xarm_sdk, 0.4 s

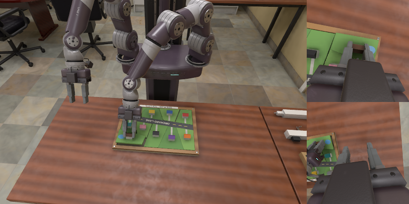R 427 -319 202, 48 0 -88, 0 -100 0, 45. L 478 -120 56, 57 -3 -82, 0 -100 3, 28. Base. Camera 912 24 725, -69 -6 -73, -8 100 -1
right.set_servo_cartesian([427.1, -318.7, 202.3, -179.8, -28.6, -0.1])
right.set_gripper_position(406)
left.set_servo_cartesian([478.5, -119.8, 55.8, 178.0, -34.8, 0.9])
left.set_gripper_position(252)
base.move(0.0, 0.0, 0.0)

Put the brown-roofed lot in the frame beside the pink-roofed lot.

right.set_servo_cartesian([427.2, -316.9, 201.9, -179.8, -28.6, -0.2])
left.set_servo_cartesian([478.5, -117.8, 56.7, 178.0, -34.9, 0.9])
left.set_gripper_position(0)
